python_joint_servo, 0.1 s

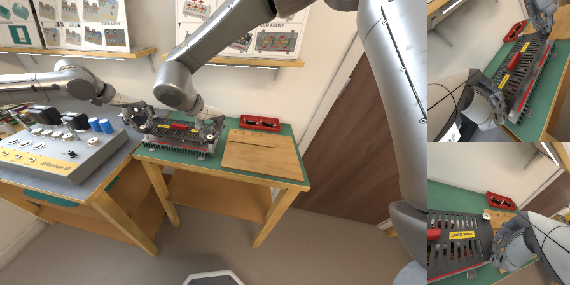R joints 134 28 -121 95 -69 79 -48, 545 -24 100, 0 0 -100, 52 -85 0, 23, tips 16 32 134, 27 71 136, 7 71 134, -11 45 60. L joints 93 79 -84 115 101 -47 6, 631 239 99, 0 1 -100, -65 76 1, 23, tips 16 -32 134, 26 -71 136, 7 -71 136, -11 -47 60. Torso joints 563. Base. Head -5 41. Camera 139 -4 421, 76 -6 -65, -8 -100 0
right.servo_j([2.347, 0.488, -2.107, 1.650, -1.207, 1.377, -0.843])
right.gripper.move(0.023)
right.move_thumb(0.016, 0.032, 0.134)
right.move_index(0.027, 0.071, 0.136)
right.move_middle(0.007, 0.071, 0.134)
right.move_ring(-0.011, 0.045, 0.060)
left.servo_j([1.620, 1.383, -1.462, 2.015, 1.764, -0.820, 0.107])
left.gripper.move(0.023)
left.move_thumb(0.016, -0.032, 0.134)
left.move_index(0.026, -0.071, 0.136)
left.move_middle(0.007, -0.071, 0.136)
left.move_ring(-0.011, -0.047, 0.060)
torso.move(0.563)
base.move(0.000, 0.000, 0.000)
head.move(-0.082, 0.708)

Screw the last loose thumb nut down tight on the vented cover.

right.servo_j([2.352, 0.617, -2.057, 1.828, -1.455, 1.159, -1.121])
right.gripper.move(0.027)
right.move_thumb(0.016, 0.030, 0.134)
right.move_index(0.027, 0.072, 0.135)
right.move_middle(0.007, 0.074, 0.134)
right.move_ring(-0.011, 0.046, 0.060)
left.servo_j([1.646, 1.394, -1.544, 2.147, 1.342, -0.863, 0.786])
left.gripper.move(0.027)
left.move_thumb(0.016, -0.029, 0.134)
left.move_index(0.026, -0.073, 0.136)
left.move_middle(0.007, -0.073, 0.135)
left.move_ring(-0.011, -0.046, 0.061)
